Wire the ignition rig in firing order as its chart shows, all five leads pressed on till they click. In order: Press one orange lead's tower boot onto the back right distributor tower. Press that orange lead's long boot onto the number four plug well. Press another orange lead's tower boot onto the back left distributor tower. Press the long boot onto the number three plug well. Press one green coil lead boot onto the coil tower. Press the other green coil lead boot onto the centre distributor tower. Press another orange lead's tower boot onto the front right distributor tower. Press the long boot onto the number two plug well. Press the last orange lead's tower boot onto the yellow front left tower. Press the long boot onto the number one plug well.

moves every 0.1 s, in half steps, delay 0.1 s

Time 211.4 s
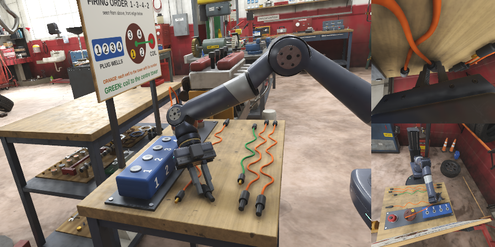C518 R503602407522571433595500532020e563520431

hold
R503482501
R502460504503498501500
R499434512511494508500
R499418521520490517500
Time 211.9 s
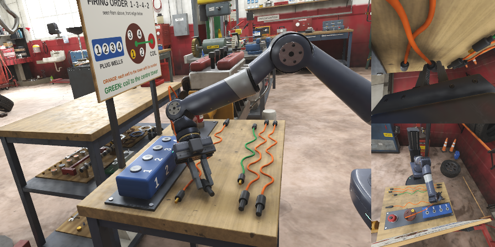C518 R503598408522571434595500532020e564518430

R500418531528488524500
R497430539534486528500
R495442547537484529500
R494446555539482529500
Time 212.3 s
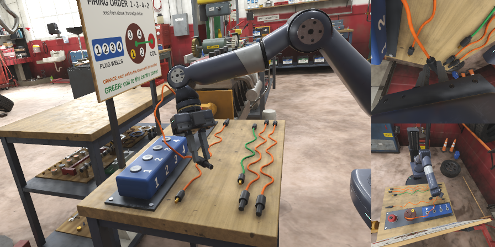C518 R502582414514586451591508541020e573507427

R495452561540482531500
R493458566539484532500
R493466571538484530500
R493472571538484530500
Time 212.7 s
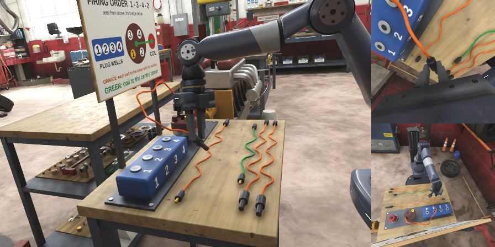C518 R500571429495598482580515557020e583497424

R490474570538484530500
R487474572538484530500
R482476572538484530500
R479478569538484530500
